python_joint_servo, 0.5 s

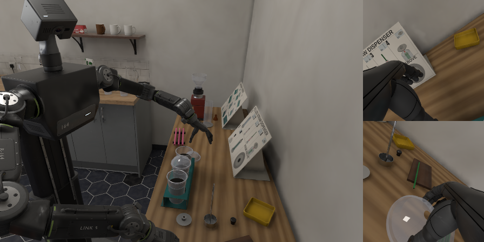R joints 60 43 -90 82 58 -30 33, 571 -158 109, -6 15 -99, 93 37 0, 76, tips 12 -7 104, 18 80 105, 3 82 105, -11 77 102, -23 76 91. L joints 21 63 -29 106 39 -64 56, 523 367 212, 3 -11 -99, -94 -35 1, 81, tips 12 12 102, 18 -90 104, 3 -90 105, -11 -91 102, -23 -89 85. Torso joints 927. Base. Camera 786 -600 808, -32 84 -43, 93 37 2
right.servo_j([1.040, 0.742, -1.562, 1.434, 1.008, -0.528, 0.579])
right.gripper.move(0.076)
right.move_thumb(0.012, -0.007, 0.104)
right.move_index(0.018, 0.080, 0.105)
right.move_middle(0.003, 0.082, 0.105)
right.move_ring(-0.011, 0.077, 0.102)
right.move_little(-0.023, 0.076, 0.091)
left.servo_j([0.362, 1.094, -0.510, 1.857, 0.673, -1.110, 0.983])
left.gripper.move(0.081)
left.move_thumb(0.012, 0.012, 0.102)
left.move_index(0.018, -0.090, 0.104)
left.move_middle(0.003, -0.090, 0.105)
left.move_ring(-0.011, -0.091, 0.102)
left.move_little(-0.023, -0.089, 0.085)
torso.move(0.927)
base.move(0.000, 0.000, 0.000)

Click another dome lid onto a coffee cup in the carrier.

right.servo_j([1.235, 0.716, -1.560, 1.652, 1.189, -0.726, 0.465])
right.gripper.move(0.060)
right.move_thumb(0.012, -0.001, 0.105)
right.move_index(0.017, 0.076, 0.105)
right.move_middle(0.003, 0.080, 0.105)
right.move_ring(-0.011, 0.076, 0.102)
left.servo_j([0.065, 1.258, -0.425, 1.679, 0.739, -0.724, 1.021])
left.move_thumb(0.013, 0.013, 0.103)
left.move_index(0.018, -0.091, 0.104)
left.move_middle(0.003, -0.091, 0.105)
left.move_little(-0.024, -0.089, 0.085)
